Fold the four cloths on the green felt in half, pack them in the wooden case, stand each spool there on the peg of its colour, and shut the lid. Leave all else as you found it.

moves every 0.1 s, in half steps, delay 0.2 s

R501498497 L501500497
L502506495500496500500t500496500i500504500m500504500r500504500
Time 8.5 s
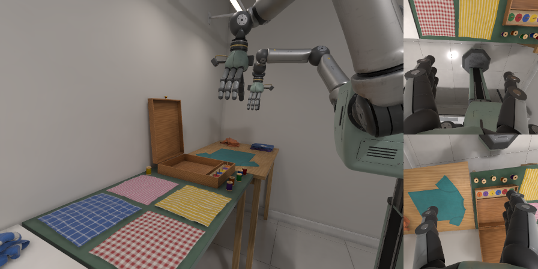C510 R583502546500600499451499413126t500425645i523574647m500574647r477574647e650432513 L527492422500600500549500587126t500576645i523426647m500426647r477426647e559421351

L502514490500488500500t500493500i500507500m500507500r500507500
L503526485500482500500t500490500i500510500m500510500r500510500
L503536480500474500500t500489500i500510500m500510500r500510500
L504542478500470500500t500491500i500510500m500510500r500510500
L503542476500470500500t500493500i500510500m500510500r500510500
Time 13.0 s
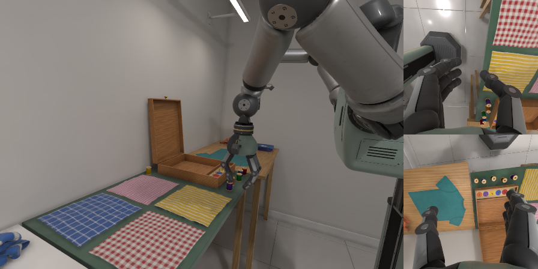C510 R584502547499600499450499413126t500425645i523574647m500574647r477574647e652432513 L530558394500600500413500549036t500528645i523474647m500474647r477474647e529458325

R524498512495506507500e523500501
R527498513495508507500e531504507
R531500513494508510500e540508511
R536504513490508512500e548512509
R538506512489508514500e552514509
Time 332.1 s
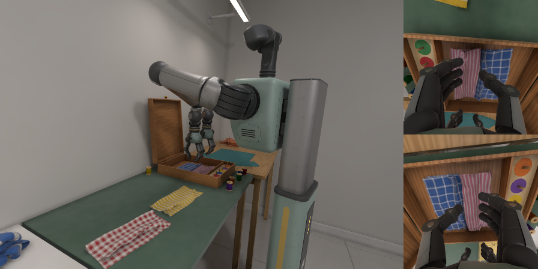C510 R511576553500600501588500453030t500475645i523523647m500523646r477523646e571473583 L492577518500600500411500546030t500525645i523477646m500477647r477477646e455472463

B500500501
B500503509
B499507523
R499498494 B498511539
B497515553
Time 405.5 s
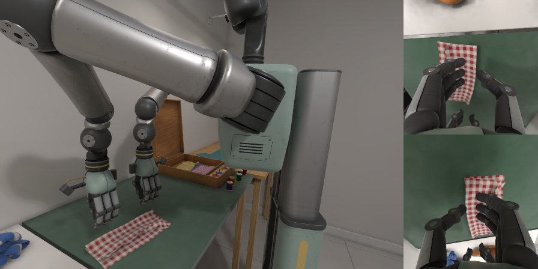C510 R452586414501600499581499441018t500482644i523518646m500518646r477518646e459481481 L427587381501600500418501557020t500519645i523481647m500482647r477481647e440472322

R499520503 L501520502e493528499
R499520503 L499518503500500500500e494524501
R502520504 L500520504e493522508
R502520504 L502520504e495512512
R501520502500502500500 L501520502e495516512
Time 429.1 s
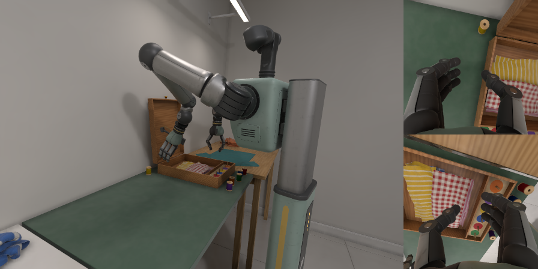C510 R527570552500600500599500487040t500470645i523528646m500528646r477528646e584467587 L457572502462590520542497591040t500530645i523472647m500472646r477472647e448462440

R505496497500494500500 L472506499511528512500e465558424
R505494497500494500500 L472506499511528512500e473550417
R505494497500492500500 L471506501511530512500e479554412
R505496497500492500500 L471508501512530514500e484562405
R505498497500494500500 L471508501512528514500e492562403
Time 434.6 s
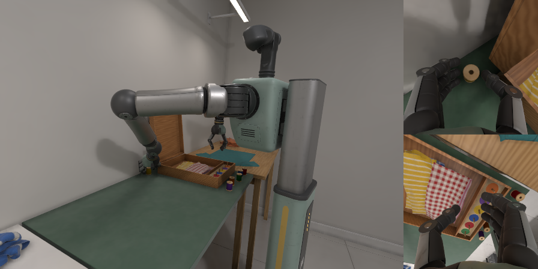C510 R530568551500600500600500503040t500470645i523528646m500528646r477528646e587466587 L428599524473569567593500538040t500530645i523472647m500472646r477472647e438505413

Lt500496500i500504500m500503500r500504500
Lt500495500i500505500m500505500r500505500
Lt500495500i500505500r500505500
Lt500495500i500505500m500505500r500505500
Lt500498500i500501500m500501500r500501500
Lt500494498i500503499m500503499r500503499
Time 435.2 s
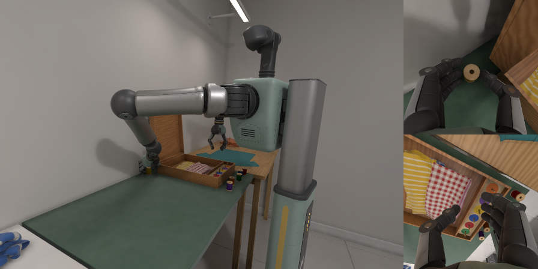C510 R530568551500600500600500503040t500470645i523528646m500528646r477528646e587466587 L428599524473569567593500538031t500525645i523477647m500476646r477477647e438505412

Lt500489497i500505499m500505499r500505499
Lt500487495i500506498m500507498r500507498
Lt500489497
Lt500491497i500504499m500510497
L502498499t500494498i500502500m500511497r500502500
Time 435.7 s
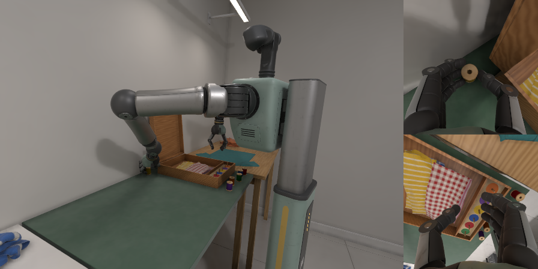C510 R530568551500600500600500503040t500470645i523528646m500528646r477528646e587466587 L428599524473569567593500538025t500519644i523483645m500476647r477483645e438505412

Lt500495499i500500501m500508499r500501500
Lt500496499m500507499
Lt500497499i500499500
Lt500498500i500498501m500506499r500499501
Lt500499500i500497501m500505499r500498501
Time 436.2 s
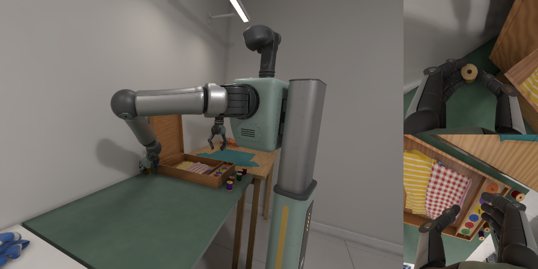C510 R530568551500600500600500503040t500470645i523528646m500528646r477528646e587466587 L428599524473569567593500538026t500520644i523484646m500476647r477484645e438505412

Lt500500501r500497501
Li500498500m500504499
Lt500500499
L503492496t500500499i500499500m500503499
L506478490e499484494
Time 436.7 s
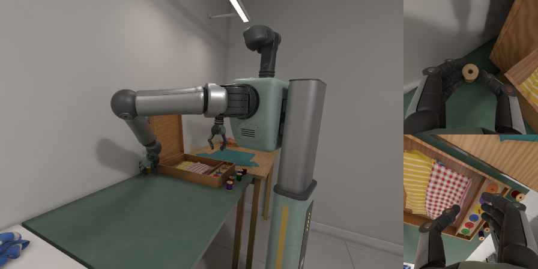C510 R530568551500600500600500503040t500470645i523528646m500528646r477528646e587466587 L428599524473569567593500538027t500522645i523481646m500477647r477481646e438505412

L510464479t500498500m500503499
L513454469500496500500t500495499i500501500m500505499r500501500
L516450462498494501500t500492498i500503499m500506499r500503499
L520448460500494500500
L526452464500492500500t500495499
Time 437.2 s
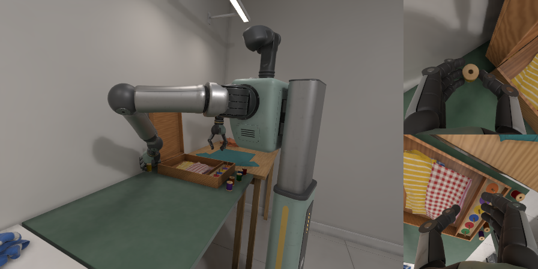C510 R530568551500600500600500503040t500470645i523528646m500528646r477528646e587466587 L430591518472570566592500540027t500522645i523481646m500478647r477481646e438500407

L531456468500492500500t500497499i500500501m500505498r500500501
L538458478500490500500t500499500i500499501m500505499
L546458485498486501500i500498501r500499501
L554460492498486501500t500499500m500504499r500499500
L560462498500486500500e491470552
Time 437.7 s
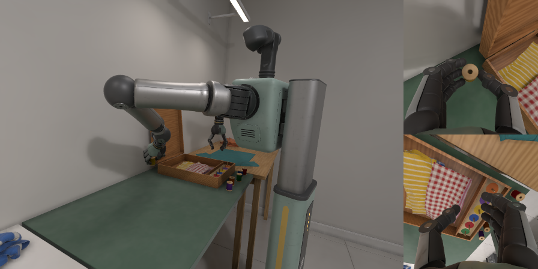C510 R530568551500600500600500503040t500470645i523528646m500528646r477528646e587466587 L438579510466570563588499547027t500521645i523483646m500477647r477483647e440495397

L562468502500484500500t500499500r500499500
L562472506500484500500m500503499
L558480513498486501500i500499500r500499500
L555488514498488501500
L554490517500488500500
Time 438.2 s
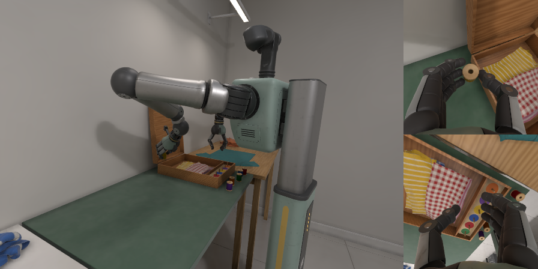C510 R530568551500600500600500503040t500470645i523528646m500528646r477528646e587466587 L454570510458569558581499559027t500522646i523482646m500478647r477482647e438487413

L553492520500490500500e538462638
L554492526500490500500e557446641
L555494528499490498500e577436636
L556494530500490500500t500499499e592436626
L555496532498490501500e600444610
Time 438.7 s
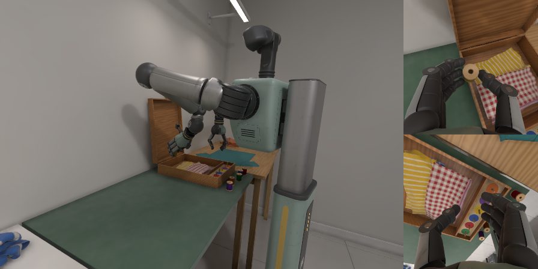C510 R530568551500600500600500503040t500470645i523528646m500528646r477528646e587466587 L469568517452569554574500567027t500522646i523481647m500478647r477481647e451472457

L555498537497490499500e603450591
L555496541499490498500e604456575
L550498540500492500500t500497500e588474558
L544498538500492500500t500496499i500501499m500504499r500501499e562494542
L534498532e536506526
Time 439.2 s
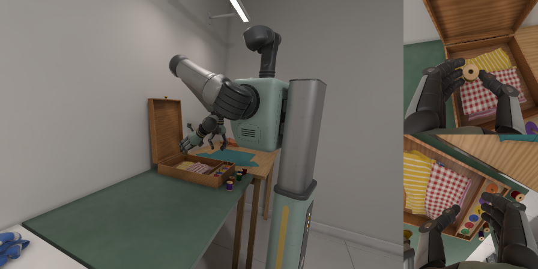C510 R530568551500600500600500503040t500470645i523528646m500528646r477528646e587466587 L482567527448570549569500573027t500523645i523481647m500478647r477481647e474461478

L524498524502496499500t500497499m500503499
L514498513t500498499
Lm500504499
L502498499t500497499
L501498497t500496499m500505499
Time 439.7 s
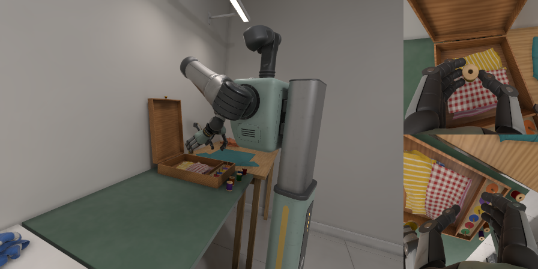C510 R530568551500600500600500503040t500470645i523528646m500528646r477528646e587466587 L489567534446569547566500576027t500522645i523482646m500478647r477482646e486460486

Lt500495499i500501500r500501500
hold
Lm500506499
L498498496t500497499m500505499
Lt500498499i500499500m500504499r500499500
Lt500499500i500499501r500499501
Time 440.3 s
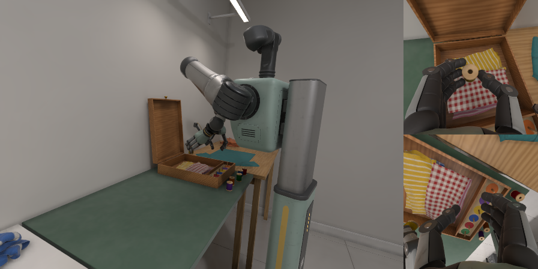C510 R530568551500600500600500503040t500470645i523528646m500528646r477528646e587466587 L489567534446569547566500575026t500521645i523483646m500477647r477483646e486461486

hold
Lr500499501
Li500499500m500503499r500499500
Lt500499500 B495495503
B487487508
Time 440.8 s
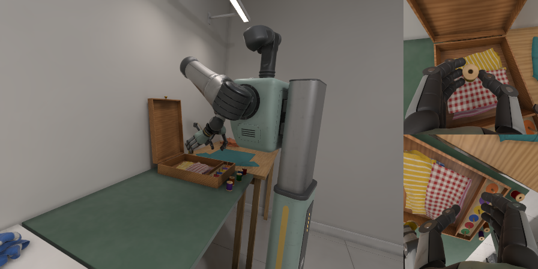C510 R530568551500600500600500503040t500470645i523528646m500528646r477528646e587466587 L489567534446569547566500575027t500522645i523482646m500478647r477482647e485461486

B478478514
B470470518
Lt500498499 B464464522
B460459525
B457456528
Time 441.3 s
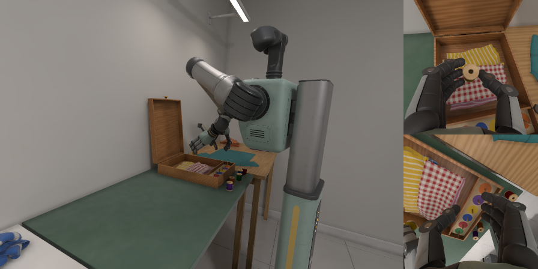C510 R538568550500600500600500507040t500470645i523528646m500528646r477528646e594466588 L498567532444569545563500578027t500523646i523481646m500478647r477481646e497460484

B456455528
B457455528
Lt500497499i500501500m500503499 B460458526
Lr500501500 B465463523
Lm500504499 B471471518
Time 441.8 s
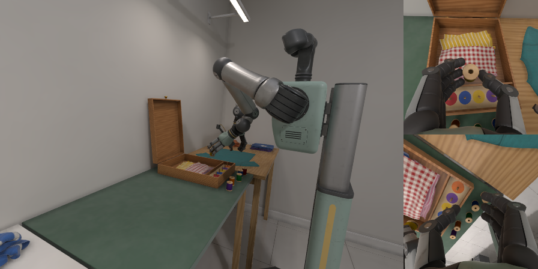C510 R562568550500600500598500518040t500470645i523528646m500528646r477528646e613466593 L524567527440569539554500584027t500523645i523481646m500478647r477481646e527461479

Lt500497499 B478478514
B486487509
L497500495
Lm500503500
L498500496
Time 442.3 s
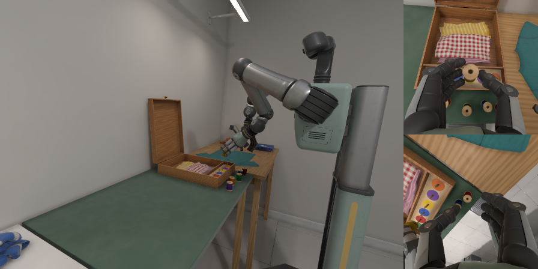C510 R576568551500600500597500524040t500470645i523528646m500528646r477528646e623466597 L540567526437569535549500587027t500522645i523482646m500478647r477482646e545461477

Lt500498500
Lr500499500
Lt500499500i500499500
hold
hold
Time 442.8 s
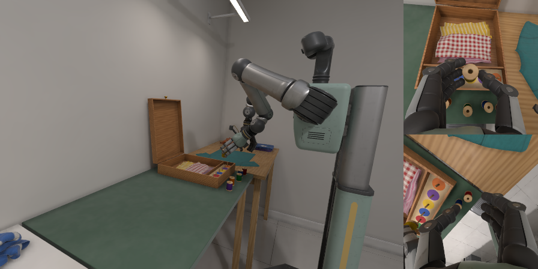C510 R575568550500600500597500524040t500470645i523528646m500528646r477528646e624466597 L539567526437569535549500587027t500522645i523482646m500477647r477482646e545461478

L498500496
L498506501
L500514504
L499522507498500501500
L497530508
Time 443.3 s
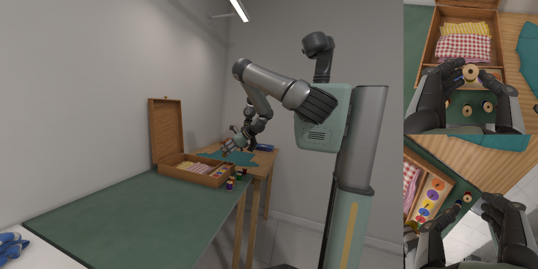C510 R576568550500600500597500524040t500470645i523528646m500528646r477528646e624466597 L539567526437569535549500587027t500522645i523481646m500478647r477481646e545461478

L499532507498500501500m500502499
R501498497 L497532504
L500528500
L501524497
L503518496
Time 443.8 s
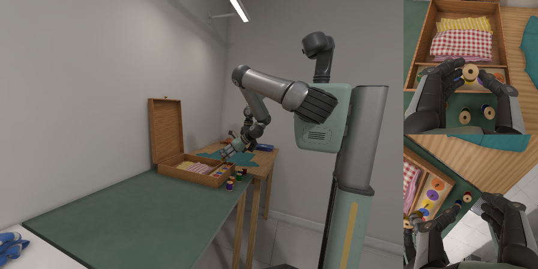C510 R576568551500600500597500524040t500470645i523528646m500528646r477528646e624466597 L538576528437569534549502587027t500522645i523481646m500477647r477481646e546469483

L501512497
L501506497
hold
hold
L501500497
